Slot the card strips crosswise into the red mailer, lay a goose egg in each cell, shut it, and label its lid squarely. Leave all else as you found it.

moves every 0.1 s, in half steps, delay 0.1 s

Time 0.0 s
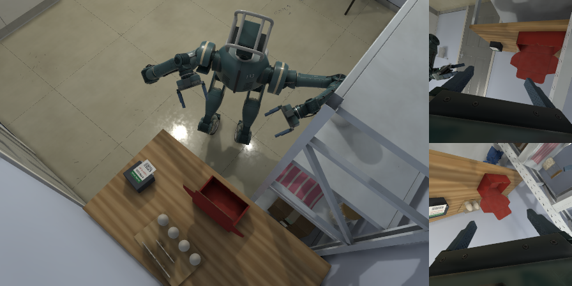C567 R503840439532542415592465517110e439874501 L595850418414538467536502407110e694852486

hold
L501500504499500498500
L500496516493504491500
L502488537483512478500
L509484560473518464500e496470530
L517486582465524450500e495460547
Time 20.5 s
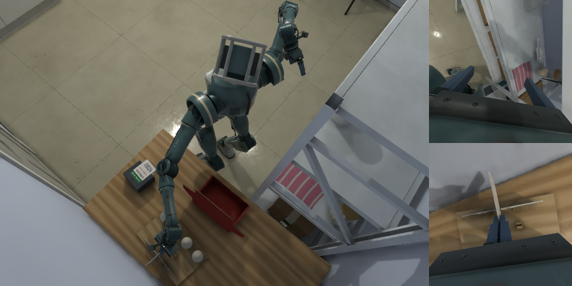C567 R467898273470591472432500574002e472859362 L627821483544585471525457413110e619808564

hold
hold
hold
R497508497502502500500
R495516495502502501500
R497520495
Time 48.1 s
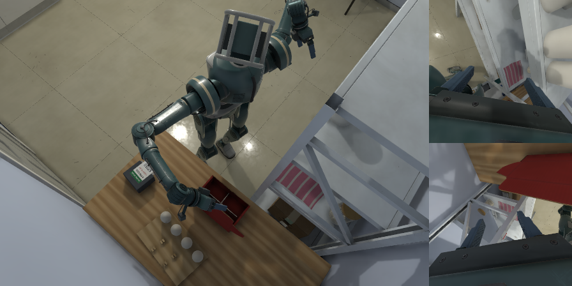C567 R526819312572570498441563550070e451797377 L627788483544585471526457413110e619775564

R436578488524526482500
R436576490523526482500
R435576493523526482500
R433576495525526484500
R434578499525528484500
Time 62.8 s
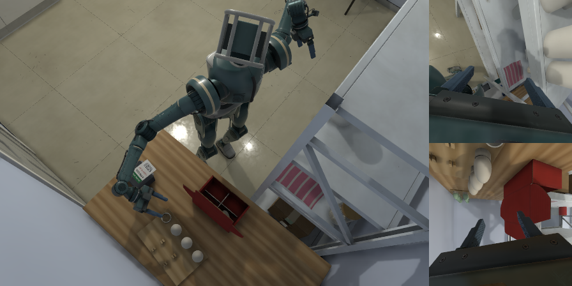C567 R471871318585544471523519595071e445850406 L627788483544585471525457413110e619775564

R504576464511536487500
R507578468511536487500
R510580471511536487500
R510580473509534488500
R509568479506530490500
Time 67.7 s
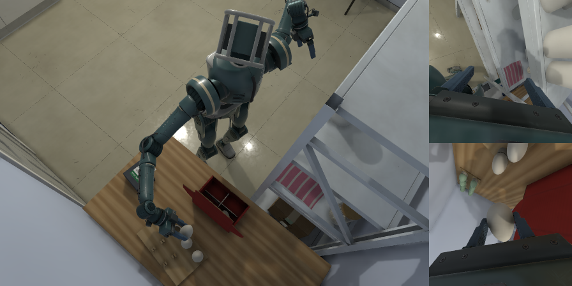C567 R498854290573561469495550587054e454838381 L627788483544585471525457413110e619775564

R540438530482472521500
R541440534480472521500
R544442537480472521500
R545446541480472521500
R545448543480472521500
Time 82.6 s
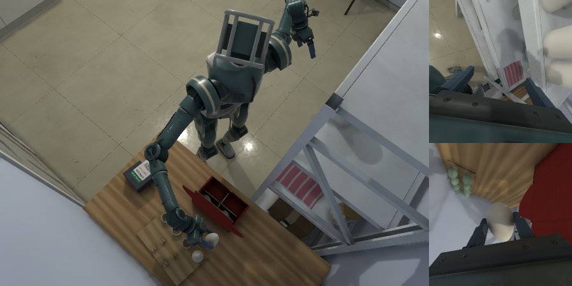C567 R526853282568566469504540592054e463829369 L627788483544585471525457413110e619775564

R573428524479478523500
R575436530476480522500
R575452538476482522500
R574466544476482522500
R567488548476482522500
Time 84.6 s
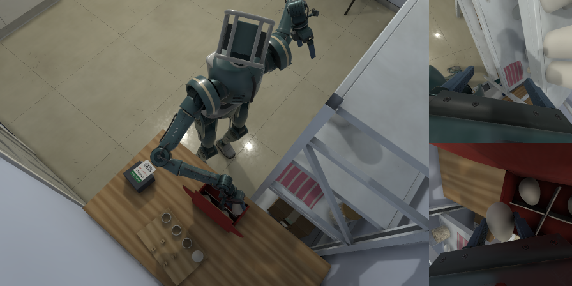C567 R556887323536587468410542514054e466835368 L627788483544585471525457413110e619775564

R492526508499492506500
hold
R500500500500500500500
R500498500
hold
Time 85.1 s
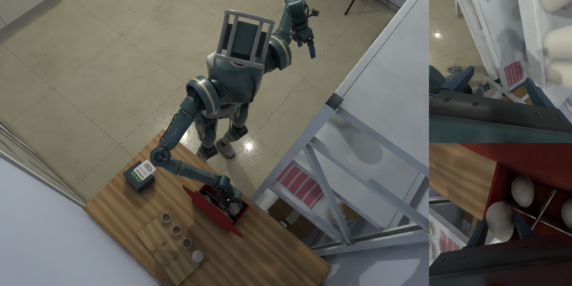C567 R554895326534589469408538506054e466836369 L627788483544585471525457413110e619775564

hold
hold
R506514507498492500500
R511528514498484500500e506506499
R514540517498484500500e508510500
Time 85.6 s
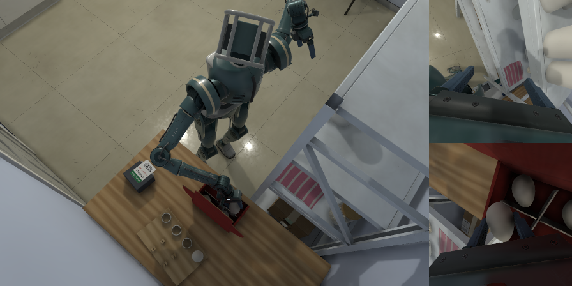C567 R555897327535589470407538502054e466836369 L627788483544585471525457413110e619775564

R511540512498488500500
R506544507498492500500
R500544502
R500540502
R500534500
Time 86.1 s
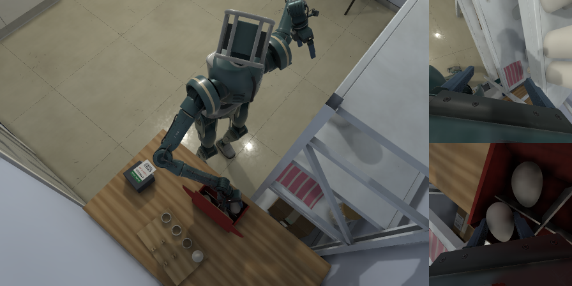C567 R557908329537588472407537494054e468840370 L627788483544585471526457413110e619775564

R500528500
R500522500
R500512500
hold
hold
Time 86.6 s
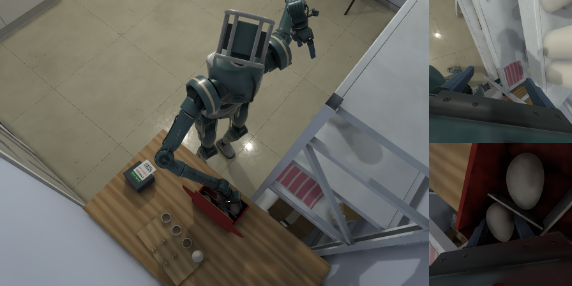C567 R557914329538588472407537494054e469843371 L627788483544585471525457413110e619775564

hold
hold
R500498500500500500510
R500498500500500500505
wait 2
R498488500
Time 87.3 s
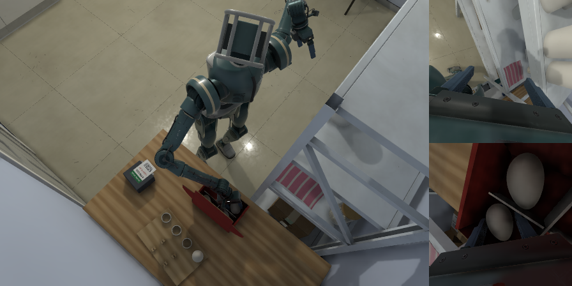C567 R557913329538588472407538494059e469843371 L627788484544585471525457413110e619775564

R498464500
R500440498
R502426500
R505414497503506497511
R512400489511514493500
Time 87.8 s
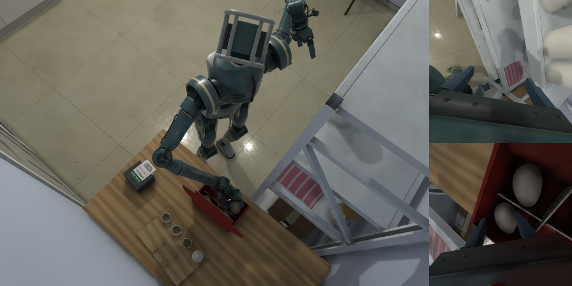C567 R557903329537588472407537494059e467839370 L627788483544585471525457413110e619775564

R514392482514522490500
R517388477516526488500e510470481
R515388476517530486500
R510388473517530484500
R505390470514530482500
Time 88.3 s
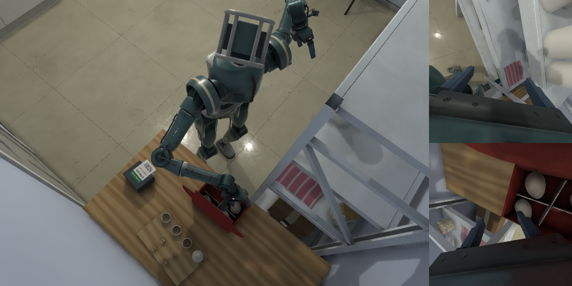C567 R560874324540588474413545518070e468831366 L627788483544585471525457413110e619775564

R500390465512532481500
R493392463512532481500
R487400462509530479500
R481408461509530477500
R474418459509530477500
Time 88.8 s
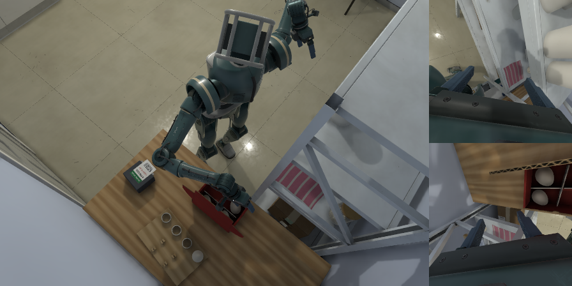C567 R560846315548583471431556546070e470826363 L627788483544585471526457413110e619775564

R468428458507530476500
R463440457506528474500
R459452458508528473500
R457464457508528473500
R455478457508526471500e460484524
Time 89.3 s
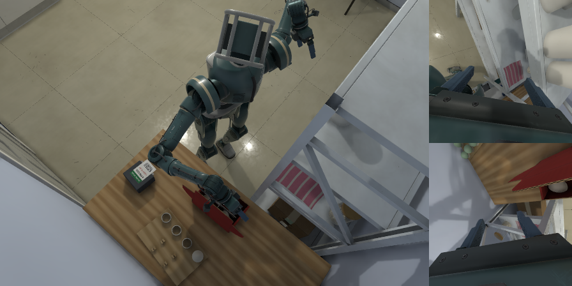C567 R551828304557574463460564565070e466822365 L627788484544585471525457413110e619775564

R452492460508526471500
R450504462510526471500
R451516464510524471500
R451530464512524471500
R451540466512524473500
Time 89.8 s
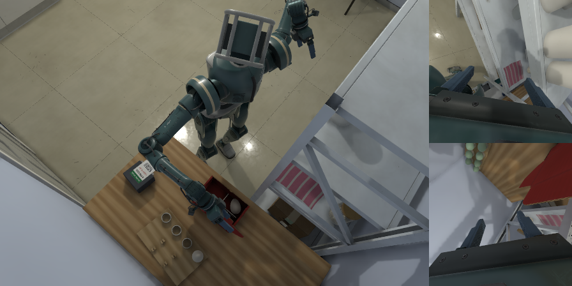C567 R539827294564561454493564576070e455818372 L627788484544585471525457413110e619775564

R449550469512524473500
R449560469514524472500
R452570470516524474500
R452578472516526474500
R453586476517526475500
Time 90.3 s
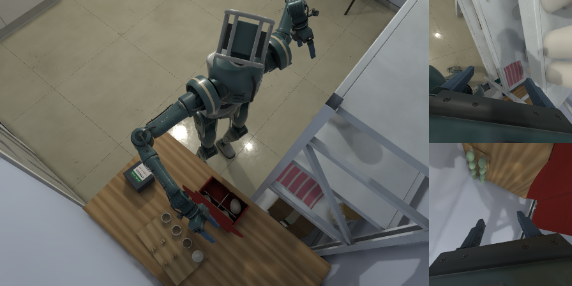C567 R526841286568550446526552581070e448812379 L627788484544585471525457413110e619775564

R454592478519526475500
R456598478519524475500
R458604479519524477500
R463608482521526477500
R464608486521526477500e515584503
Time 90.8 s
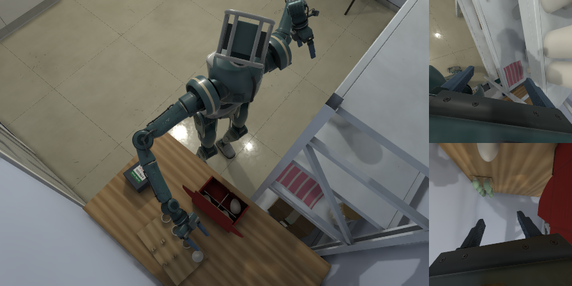C567 R514866280565545439553530579070e449817379 L627788483544585471525457413110e619775564

R466608487520524479500e519598512
R466608487518524481500e528602514
R473594490517520484500e534588513
R478576493514516489500e531566509
R486546495508510492500e522540505
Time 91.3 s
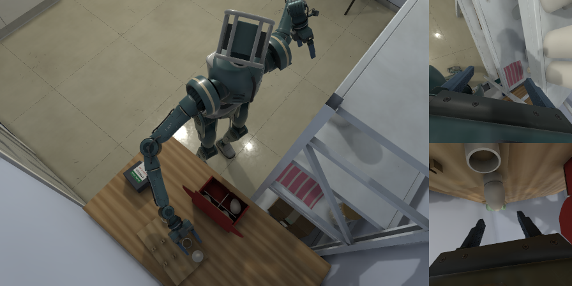C567 R506893277560544433572505569070e455841381 L627788483544585471525457413110e619775564

R495520497e511518502
Re502504501
hold
hold
hold
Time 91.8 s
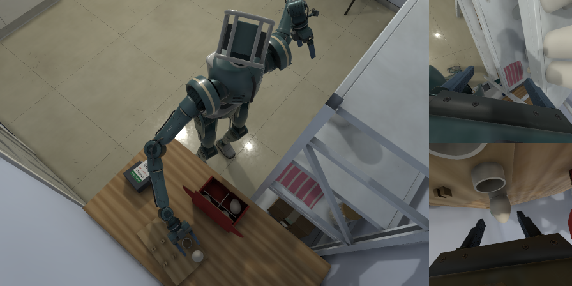C567 R504899276559545432575500566070e458846382 L627788483544585471525457413110e619775564

R510516491
R522530480
R529534475
R527526473
R525522474
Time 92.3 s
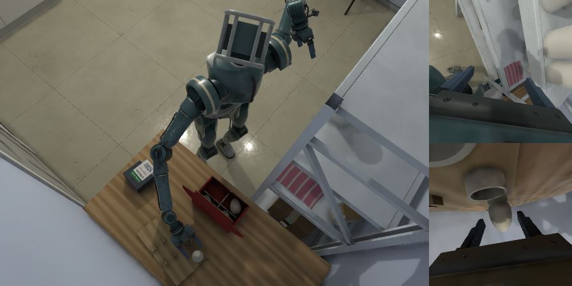C567 R508905272559545433575500566070e465851379 L627788483544585471525457413110e619775564

R523518476500502500500
R515512486
R505504495
hold
R498498500500500500495
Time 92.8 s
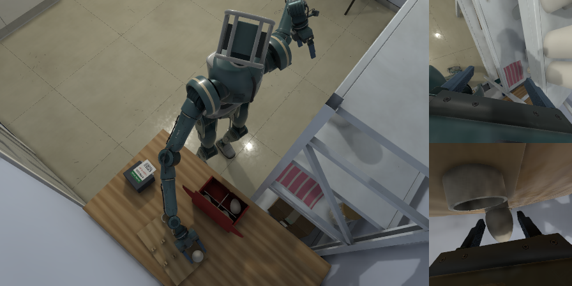C567 R512908268558545432576500565070e474853375 L627788483544585471525457413110e619775564

hold
R500500500500500500495
hold
R500500500500500500495
hold
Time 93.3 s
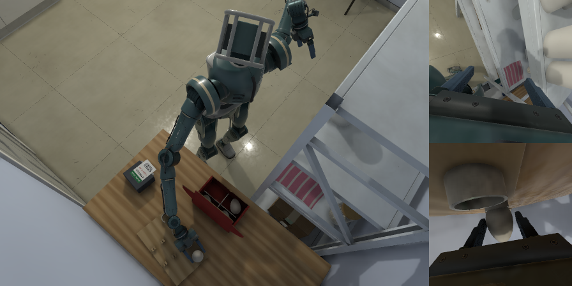C567 R512908268558545432576500565058e474853375 L627788483544585471525457413110e619775564

R500500500500500500495
hold
R500500500500500500495
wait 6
R498502499
hold
hold
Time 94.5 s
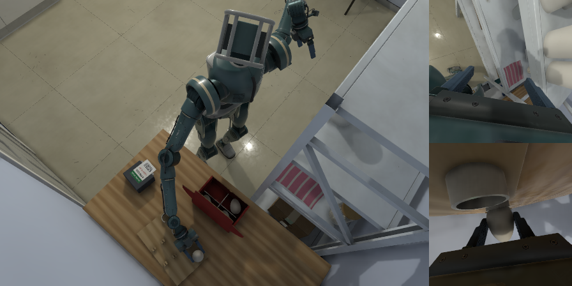C567 R512908268559545432576500565054e474853375 L627788484544585471525457413110e619775564

hold
R500476500500500502500
R502448500501498504500
R511420502502494510500
R518410506506490517500
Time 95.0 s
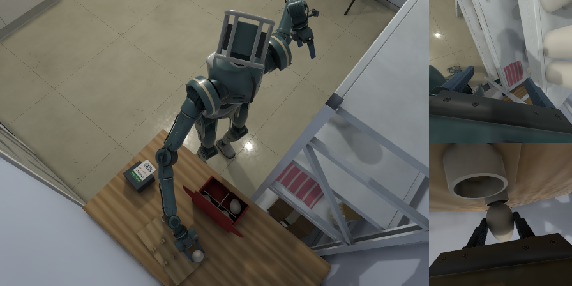C567 R512903268558546433576501566054e470850375 L627788483544585471525457413110e619775564

R523400509507488523500
R523394511508486525500
R526392516510486524500
R525394521512486524500
R528394524512486524500
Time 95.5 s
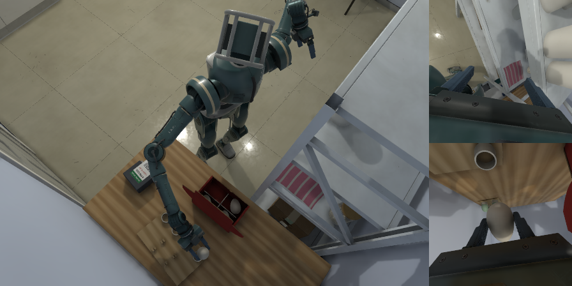C567 R517877271554561442567511573054e460827370 L627788483544585471525457413110e619775564

R529396526512486524500
R531398534512486524500
R534400541512484524500
R536404549513482522500
R540410556515482521500
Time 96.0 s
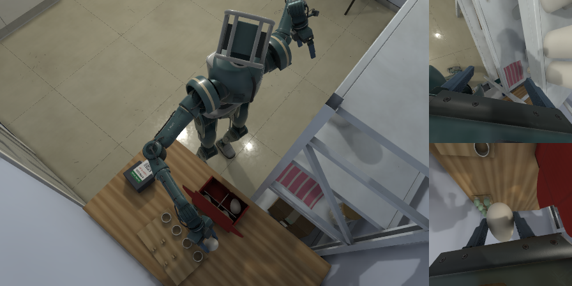C567 R524850278544578455555516582054e462818367 L627788483544585471525457413110e619775564

R543418568515480521500e535476475
R546430580517478521500e534472478
R546446592519474520500
R547466602521472520500
R542494607523472519500
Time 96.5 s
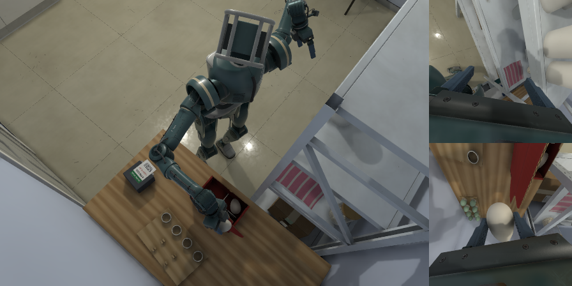C567 R534830297534590474537513592054e470812361 L627788483544585471526457413110e619775564

R533518605521472520500
R522544602522470522500
R515564597522470522500
R504580587522472524500
R496592579521474526500
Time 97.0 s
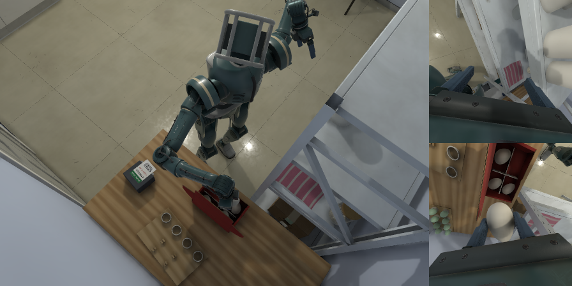C567 R542835322519598497512500599054e473813360 L627788483544585471526457413110e619775564

R489600568521476526500
R483604559519478526500e500522502
R477604551517478527500
R471604544517480529500
R468606538518480531500
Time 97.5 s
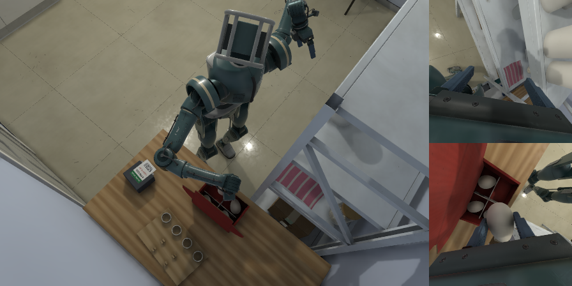C567 R538861339494599516493484598054e473820360 L627788483544585471525457413110e619775564

R466604531515482529500
R465602525515484529500
R464598521515486529500 L500500500
R471578515512488524500
R478556511508490517500
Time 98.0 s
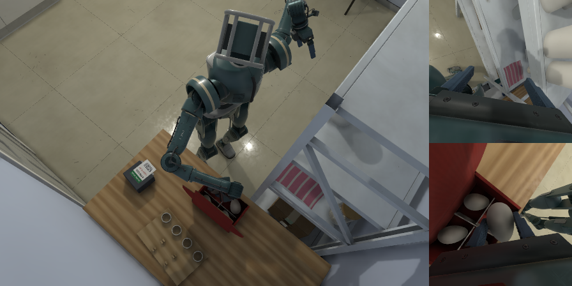C567 R529888347464589527485466593054e479830360 L627788483544585471525457413110e619775564

R489528505502494510500
hold
R500498500500500500500
hold
hold
